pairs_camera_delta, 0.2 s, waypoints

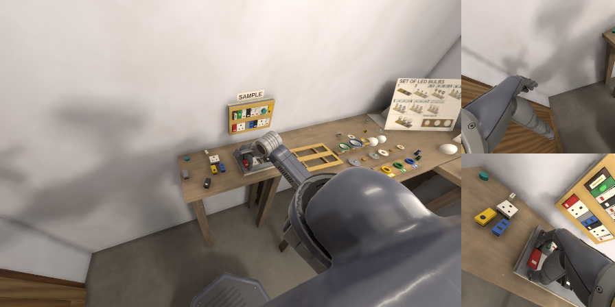R 73 42 727, 0 71 70, -34 -66 67, 54, tips 15 12 124, 24 80 125, 6 82 125, -10 41 61, -21 39 55. L -468 172 213, 0 71 70, 57 58 -59, 96, tips 15 12 123, 21 -106 124, 4 -106 125, -13 -107 122, -28 -104 102. Base. Head -35 45. Camera 587, 0 -71 -70

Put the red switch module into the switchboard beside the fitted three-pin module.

R: position x=-5 y=-12 z=-15 rotation rx=+0.1 ry=+0.4 rz=+0.7 grip=-2 thumb thumb_x=+0 thumb_y=+1 thumb_z=+0 index index_x=+0 index_y=+0 index_z=+0 middle middle_x=+0 middle_y=-1 middle_z=+0 ring ring_x=+0 ring_y=+0 ring_z=+2 little little_x=+0 little_y=+1 little_z=+3 | L: position x=+0 y=+0 z=+0 rotation rx=+0.0 ry=+0.0 rz=+0.0 | base forward=+0 left=+0 turn_left=+0.0
